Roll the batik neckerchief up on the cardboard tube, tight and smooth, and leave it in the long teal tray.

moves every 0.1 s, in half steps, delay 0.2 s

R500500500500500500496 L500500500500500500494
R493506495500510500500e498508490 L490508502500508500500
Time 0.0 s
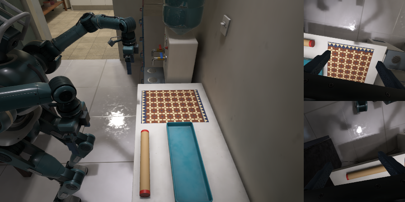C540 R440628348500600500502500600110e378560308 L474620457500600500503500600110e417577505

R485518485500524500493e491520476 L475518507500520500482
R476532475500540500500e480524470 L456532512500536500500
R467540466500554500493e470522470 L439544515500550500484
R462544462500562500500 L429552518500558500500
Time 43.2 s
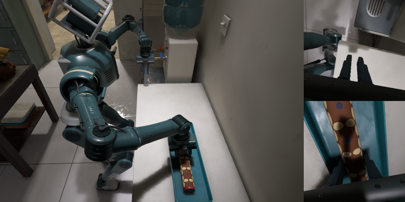C540 R537679363517599500598483504044e464604327 L491661511500600500600500504015e460600579

hold
hold
hold
hold
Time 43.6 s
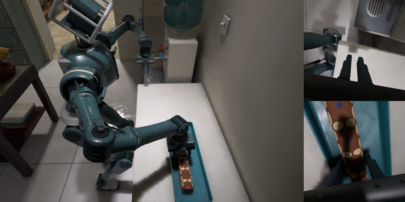C540 R536679363517599500599483504058e465604327 L491661511500600500600500504015e460600579

hold
hold
hold
R496478500
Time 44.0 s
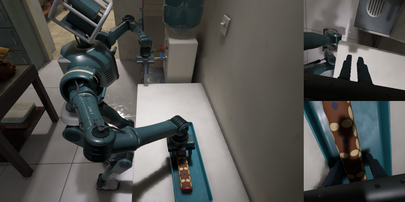C540 R536679364517599500599483504058e465604327 L491661511500600500600500504015e460600579

R492456499
R487442499
R485438500
R474434500
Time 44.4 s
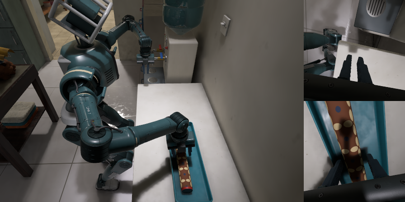C540 R534670363517599500598483504058e462602326 L491661511500600500600500504015e460600579

R461432501
R448430499
R444430500
R451444498
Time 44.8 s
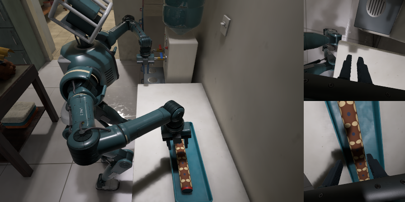C540 R527656363517599500598483504058e454602323 L491661511500600500600500504015e460600579

R464460498
R481480498
R496494500
hold
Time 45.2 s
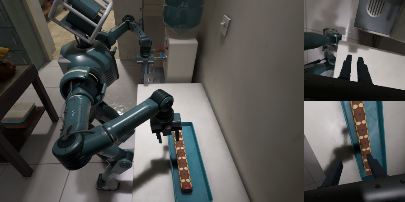C540 R519647363517599500598483504058e448604321 L491661511500600500600500504015e460600579

hold
R500500500
hold
hold
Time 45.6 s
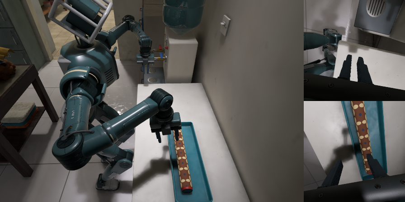C540 R519647363517599500599483504058e448604321 L491661511500600500600500504015e460600579

hold
hold
hold
hold
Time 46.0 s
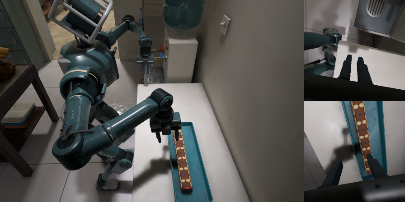C540 R519647363517599500599483504058e448604321 L491661511500600500600500504015e460600579

hold
hold
hold
hold
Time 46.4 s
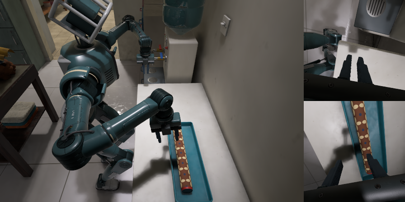C540 R519647363517599500599483504058e448604321 L491661511500600500600500504015e460600579

done
